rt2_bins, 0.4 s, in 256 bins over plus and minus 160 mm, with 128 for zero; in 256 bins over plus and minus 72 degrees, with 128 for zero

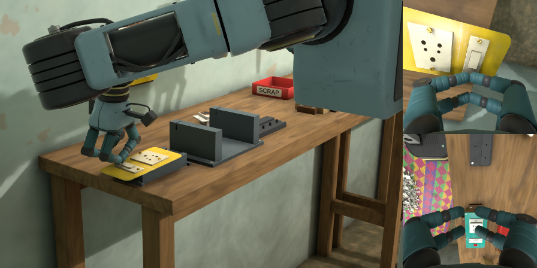R 394 -432 144, 0 0 -100, 100 0 0, 14, tips 19 -15 109, 19 15 109, -19 15 109, -19 -15 110. L 487 151 26, 11 -2 -99, -18 98 -4, 0, tips 19 6 109, 19 -6 109, -19 -5 108, -19 5 108. Base. Camera -312 898 434, 59 -75 -31, -79 -62 0

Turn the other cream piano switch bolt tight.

0 128 128 128 128 128 128 224 128 128 128 128 128 128 128 128 128 128 128 128 127 121 128 128 126 85 255 128 128 128 128 128 128 128 128 128 128 128 128 128 128 128
